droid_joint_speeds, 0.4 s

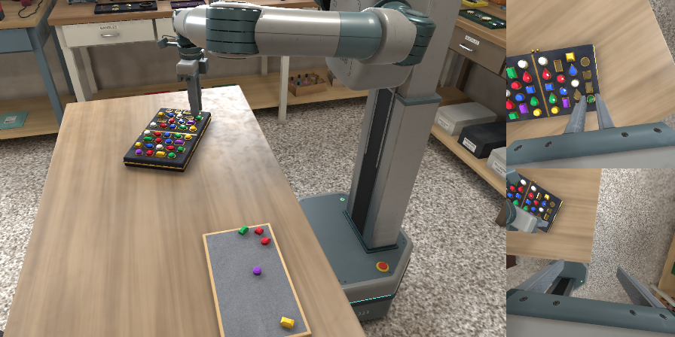R joints 121 52 -94 122 -63 97 -108, 460 -250 258, 0 0 -100, 0 -100 0, 128. L joints 100 13 -105 99 -82 76 62, 561 -17 49, 0 0 -100, -38 -93 0, 21. Torso joints 662. Base. Camera 615 1064 629, -17 -78 -60, -98 21 0

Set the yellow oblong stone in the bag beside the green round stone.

[0.00, -0.01, 0.00, 0.00, 0.00, 0.00, 0.00, 0.00, 0.06, 0.26, 0.00, 0.22, 0.00, 0.03, -0.06, 0.83, 0.000, 0.000, 0.000, 0.000]
